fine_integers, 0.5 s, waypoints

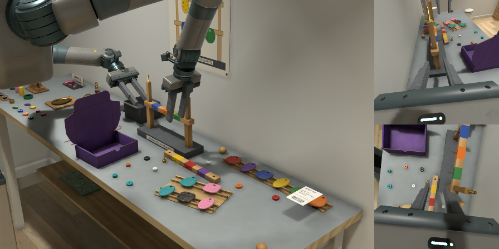R 534 -82 172, -1 30 -95, 99 12 2, 42. L 565 231 127, 10 -86 -50, -99 -12 0, 42. Base. Camera -296 -1435 826, 50 77 -40, 83 -55 -2
53376,-8195,17230,-19313,-21804,-3193,4242,56462,23124,12654,16914,-15019,9738,4222,0,0,0

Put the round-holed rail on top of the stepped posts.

53946,-15463,7474,-19469,-21927,-2635,4242,56468,23083,12664,16912,-15018,9734,4222,10,-8,0
